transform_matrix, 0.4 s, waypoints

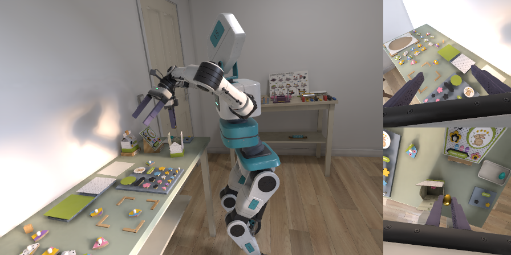R 415 -66 1020, 0 0 -100, -13 -99 0, 22. L 517 271 1166, 67 37 -65, 54 -84 8, 128. Base. Camera 267 1195 1377, 3 -96 -29, -99 1 -12
right matrix: 0.991 -0.133 0.000 0.415 -0.133 -0.991 -0.003 -0.066 0.001 0.003 -1.000 1.020; gripper: 0.022
left matrix: 0.513 0.539 0.668 0.517 0.402 -0.838 0.368 0.271 0.758 0.080 -0.647 1.166; gripper: 0.128
base: 0.000 0.000 0.000

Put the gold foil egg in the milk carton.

right matrix: 0.997 -0.074 -0.002 0.397 -0.074 -0.997 0.003 -0.013 -0.002 -0.003 -1.000 0.988; gripper: 0.021
left matrix: 0.512 0.538 0.669 0.517 0.403 -0.839 0.366 0.271 0.759 0.082 -0.646 1.166
